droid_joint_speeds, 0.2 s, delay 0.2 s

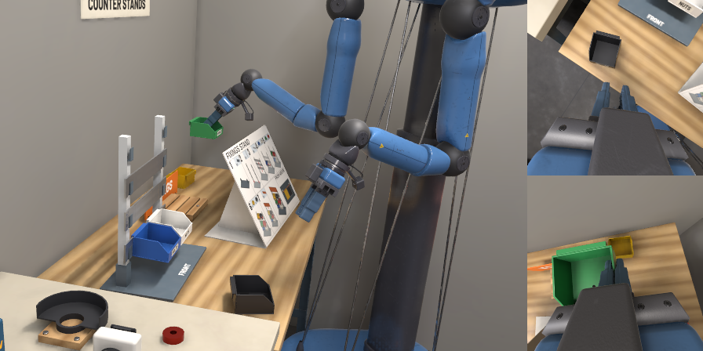R joints 64 -5 119 12 -76 -17, 315 -598 245, 45 -46 -76, -72 -69 -1, 7. L joints -10 -12 122 0 -80 -13, 456 149 202, 49 -9 -86, -36 -93 -11, 21. Torso joints 781. Base. Camera 1274 1125 695, -55 -78 -30, -83 55 8

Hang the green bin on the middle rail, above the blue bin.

[-0.83, -0.08, 0.45, -0.52, -0.32, 0.72, 1.00, 0.00, 0.00, 0.00, 0.00, 0.00, 0.00, 0.78, 0.000, 0.000, 0.000, 0.00]
